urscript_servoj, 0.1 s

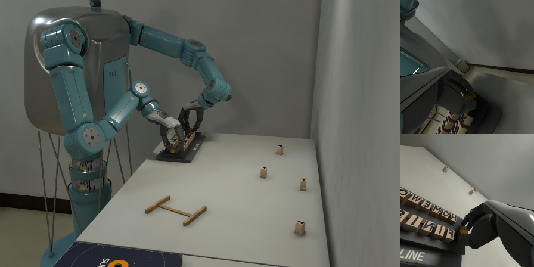R joints 26 23 -64 130 -21 -109 76, 383 -109 45, 15 -4 -99, 93 -33 15, 20, tips 16 30 124, 24 64 125, 6 64 125. L joints 82 12 -100 71 107 -108 -139, 388 116 44, -15 6 -99, 91 -37 -16, 19, tips 16 -31 124, 24 -64 125, 6 -66 125. Torso joints 267. Base. Camera 762 -1433 564, -20 93 -32, 98 21 0
servoj([0.4584, 0.4038, -1.1250, 2.2634, -0.3746, -1.9077, 1.3309]) # right
rq_move(203) # right
set_thumb([0.016, 0.030, 0.124]) # right
set_index([0.024, 0.064, 0.125]) # right
set_middle([0.006, 0.064, 0.125]) # right
servoj([1.4270, 0.2032, -1.7411, 1.2470, 1.8742, -1.8817, -2.4234]) # left
rq_move(203) # left
set_thumb([0.016, -0.031, 0.124]) # left
set_index([0.024, -0.064, 0.125]) # left
set_middle([0.006, -0.066, 0.125]) # left
set_torso([0.267])
set_base([0.000, 0.000, 0.0000])

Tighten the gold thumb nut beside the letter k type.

servoj([0.4589, 0.4041, -1.1253, 2.2633, -0.3749, -1.9108, 1.3276]) # right
rq_move(243) # right
set_thumb([0.017, 0.042, 0.121]) # right
set_index([0.023, 0.059, 0.123]) # right
set_middle([0.006, 0.058, 0.123]) # right
servoj([1.4272, 0.1972, -1.7397, 1.2498, 1.8771, -1.8802, -2.4174]) # left
rq_move(243) # left
set_thumb([0.012, -0.042, 0.120]) # left
set_index([0.023, -0.060, 0.124]) # left
set_middle([0.006, -0.059, 0.123]) # left
set_base([0.000, 0.000, -0.0003])
